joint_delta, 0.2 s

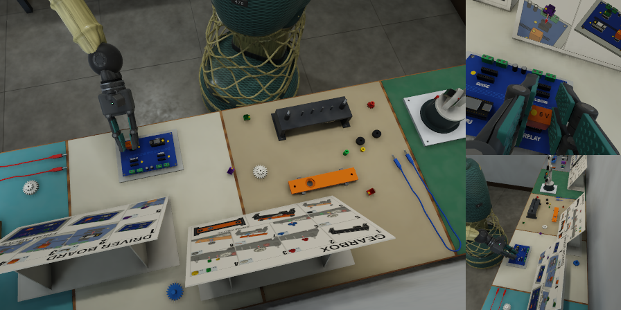R joints 131 41 39 118 40 20 82, 800 -103 62, 67 46 -58, 57 -82 0, 23. Torso joints 416. Base. Camera 1025 302 924, -33 -12 -94, -38 93 1

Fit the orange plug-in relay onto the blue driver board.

R489500500498496500500477 B500500500
